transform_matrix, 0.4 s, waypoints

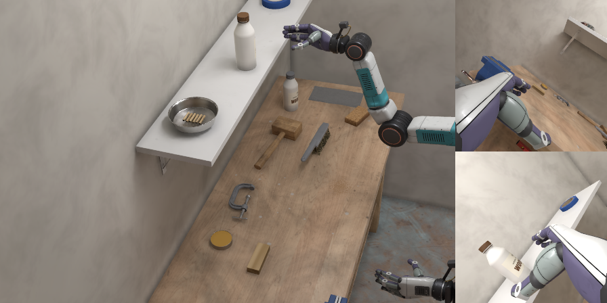R 459 -736 672, 97 -23 -5, -23 -97 4, 93, tips 15 -10 122, 21 104 119, 4 105 123, -13 106 120, -28 101 98. L 436 -117 168, -4 -96 -28, -100 5 -4, 93, tips 15 10 122, 22 -104 119, 4 -105 123, -13 -106 119, -28 -101 98. Camera 1259 799 1661, -25 -72 -64, -92 40 -8
right matrix: 0.061 -0.230 0.971 0.459 0.028 -0.972 -0.232 -0.736 0.998 0.041 -0.053 0.672; gripper: 0.093; thumb: 0.015 -0.010 0.122; index: 0.021 0.104 0.119; middle: 0.004 0.105 0.123; ring: -0.013 0.106 0.120; little: -0.028 0.101 0.098
left matrix: -0.049 -0.998 -0.038 0.436 -0.280 0.051 -0.959 -0.117 0.959 -0.037 -0.282 0.168; gripper: 0.093; thumb: 0.015 0.010 0.122; index: 0.022 -0.104 0.119; middle: 0.004 -0.105 0.123; ring: -0.013 -0.106 0.119; little: -0.028 -0.101 0.098

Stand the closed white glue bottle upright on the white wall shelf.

right matrix: 0.064 -0.226 0.972 0.446 0.025 -0.973 -0.228 -0.727 0.998 0.039 -0.056 0.672; ring: -0.013 0.105 0.120; little: -0.028 0.102 0.098
left matrix: -0.049 -0.998 -0.038 0.436 -0.280 0.050 -0.959 -0.116 0.959 -0.036 -0.282 0.168; thumb: 0.015 0.009 0.121; ring: -0.013 -0.105 0.120; little: -0.028 -0.101 0.099
